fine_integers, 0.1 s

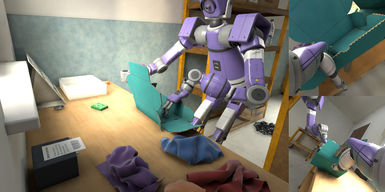R 482 -162 822, 2 76 -65, 1 65 76, 30, tips 15 24 124, 21 69 125, 4 70 125, -12 70 121. L 437 66 752, 4 0 -100, -99 10 -4, 96, tips 15 21 118, 21 -102 124, 3 -111 123, -13 -97 121. Base. Camera 1041 740 1155, -50 -80 -33, -85 53 2
48231,-16194,82239,339,28393,13090,3047,1504,2408,12426,2102,6930,12544,404,6980,12518,-1200,7009,12115,43713,6624,75201,-20851,23154,-443,9600,1501,2149,11816,2055,-10242,12450,343,-11070,12286,-1260,-9714,12131,0,0,0

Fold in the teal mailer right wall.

48392,-13683,82659,355,28300,13327,3097,1519,2396,12427,2099,7056,12540,380,6949,12517,-1203,7004,12118,43383,6791,74036,-21089,23436,258,9600,1502,2116,11831,2058,-9785,12560,430,-10382,12500,-1263,-9688,12149,2,4,2
